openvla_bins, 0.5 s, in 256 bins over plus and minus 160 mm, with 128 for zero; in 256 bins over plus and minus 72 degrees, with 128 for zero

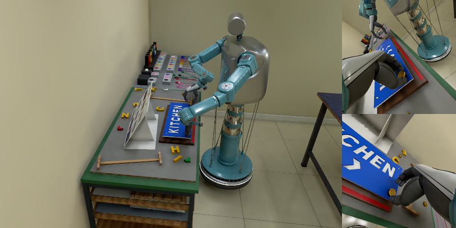R 143 -99 1961, -2 86 51, -96 -15 22, 41, tips 15 19 124, 23 74 125, 6 75 125. L 101 117 1639, -3 84 54, -10 53 -84, 18, tips 17 -31 123, 24 -65 125, 6 -64 124. Base. Camera 1820, 2 -86 -50

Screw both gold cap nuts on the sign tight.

128 128 128 128 128 128 109 128 128 128 128 128 128 128 128 128 129 127 129 128 120 122 62 130 154 137 130 113 132 128 115 133 128 128 128
